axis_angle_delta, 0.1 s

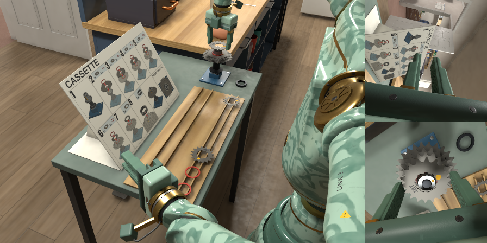R 485 -378 152, 0 0 -100, -97 25 0, 74. L 439 354 229, 88 -47 -1, 0 -1 100, 17. Base. Camera 152 741 734, 30 -70 -64, -92 -40 1

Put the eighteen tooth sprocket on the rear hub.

right position: 0.0 0.2 -0.1; rotation: 0.17 0.05 0.98 0.1; gripper: 7.1
left position: 0.0 0.0 0.0
base: 0.0 0.0 0.0
